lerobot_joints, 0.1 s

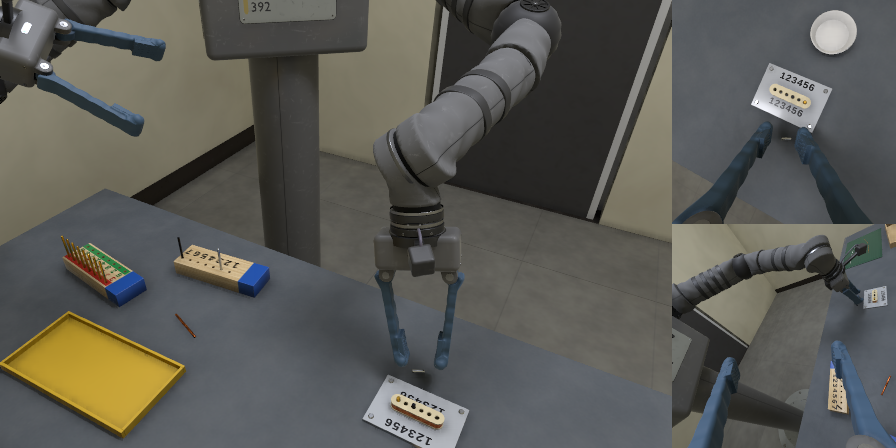R joints 13 56 8 118 -89 102 -55, 395 -238 315, 3 90 -43, 89 -22 -40, 124. L joints 77 16 -94 70 -141 80 9, 691 66 46, 35 0 -94, -45 -88 -17, 32. Camera 1090 -145 548, -80 19 -57, 23 97 1
{"right_j1.pos": 12.8, "right_j2.pos": 56.5, "right_j3.pos": 7.9, "right_j4.pos": 118.5, "right_j5.pos": -88.9, "right_j6.pos": 102.3, "right_j7.pos": -54.7, "right_grip.pos": 100, "left_j1.pos": 76.5, "left_j2.pos": 16.3, "left_j3.pos": -93.7, "left_j4.pos": 69.7, "left_j5.pos": -140.6, "left_j6.pos": 79.7, "left_j7.pos": 9.2, "left_grip.pos": 26}

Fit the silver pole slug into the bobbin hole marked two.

{"right_j1.pos": 12.8, "right_j2.pos": 56.5, "right_j3.pos": 7.8, "right_j4.pos": 118.5, "right_j5.pos": -88.9, "right_j6.pos": 102.3, "right_j7.pos": -54.7, "right_grip.pos": 100, "left_j1.pos": 72.2, "left_j2.pos": 18.3, "left_j3.pos": -87.0, "left_j4.pos": 69.7, "left_j5.pos": -141.0, "left_j6.pos": 78.6, "left_j7.pos": 19.8, "left_grip.pos": 26}
